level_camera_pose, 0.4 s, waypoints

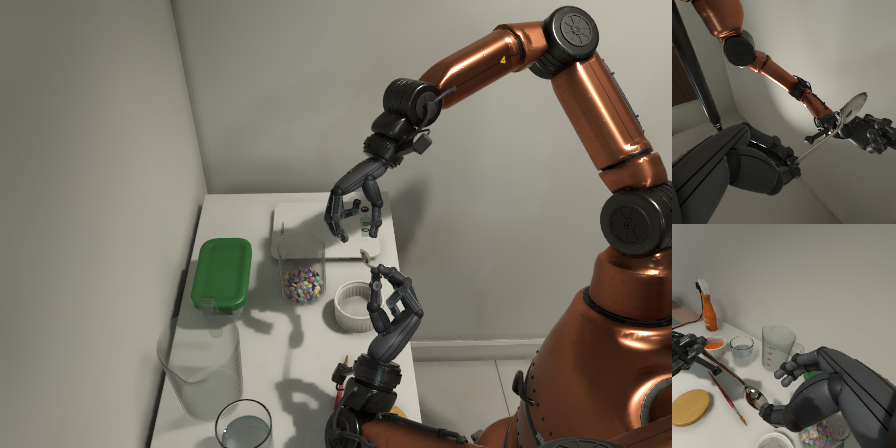R 33 613 648, 11 80 -59, -99 2 -15, 32, tips 12 17 104, 20 61 105, 5 61 105, -8 34 55. L 61 587 540, -35 -69 64, -93 14 -35, 0, tips 14 -34 103, 20 -43 104, 5 -41 105, -8 -36 47. Camera 851, 0 68 74, 100 0 0
R508653412511580441401502485032t500500500i500500500m500500500r500500500 L515647385465431564407514465000t500500500i500500500m500500500r500500500

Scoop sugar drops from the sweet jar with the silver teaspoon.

R505654418502582442400506505032m501499500r500500499 L514647389464436568409510461000t505465477i496516491m497518487
